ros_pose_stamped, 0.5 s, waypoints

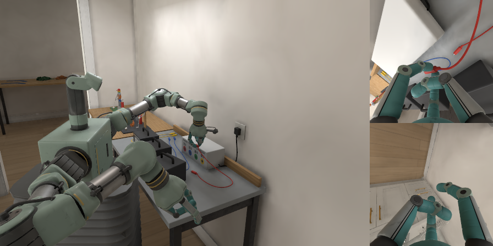R 448 -329 215, 56 10 -82, 81 14 57, 31, tips 0 29 102, 19 10 146, -18 10 147. L 508 341 148, 1 33 -94, 27 -91 -31, 18, tips 0 -28 102, 9 0 142, -14 2 143. Base. Camera 415 -907 685, 2 95 -31, 100 -1 1
right_pose: {position: {x: 0.4479, y: -0.3294, z: 0.2155}, orientation: {x: 0.612, y: 0.731, z: 0.231, w: 0.192}}
right_gripper: {position: 0.0309}
right_thumb: {thumb_x: 0.0000, thumb_y: 0.0286, thumb_z: 0.1022}
right_index: {index_x: 0.0185, index_y: 0.0101, index_z: 0.1463}
right_middle: {middle_x: -0.0180, middle_y: 0.0102, middle_z: 0.1468}
left_pose: {position: {x: 0.5082, y: 0.3406, z: 0.1482}, orientation: {x: -0.977, y: -0.133, z: -0.030, w: 0.164}}
left_gripper: {position: 0.0180}
left_thumb: {thumb_x: 0.0000, thumb_y: -0.0282, thumb_z: 0.1024}
left_index: {index_x: 0.0088, index_y: 0.0002, index_z: 0.1416}
left_middle: {middle_x: -0.0138, middle_y: 0.0021, middle_z: 0.1429}
base: {forward: 0.0000, left: 0.0000, turn_left: 0.000}

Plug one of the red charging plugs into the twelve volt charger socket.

right_pose: {position: {x: 0.4478, y: -0.3288, z: 0.2157}, orientation: {x: 0.613, y: 0.731, z: 0.231, w: 0.192}}
right_gripper: {position: 0.0311}
right_thumb: {thumb_x: 0.0000, thumb_y: 0.0284, thumb_z: 0.1015}
right_index: {index_x: 0.0180, index_y: 0.0096, index_z: 0.1456}
right_middle: {middle_x: -0.0179, middle_y: 0.0102, middle_z: 0.1469}
left_pose: {position: {x: 0.4468, y: 0.4325, z: 0.1348}, orientation: {x: -0.966, y: 0.179, z: -0.120, w: 0.144}}
left_gripper: {position: 0.0171}
left_thumb: {thumb_x: 0.0000, thumb_y: -0.0285, thumb_z: 0.1023}
left_index: {index_x: -0.0137, index_y: 0.0031, index_z: 0.1272}
left_middle: {middle_x: 0.0056, middle_y: 0.0035, middle_z: 0.1330}
base: {forward: 0.0001, left: 0.0000, turn_left: 0.000}
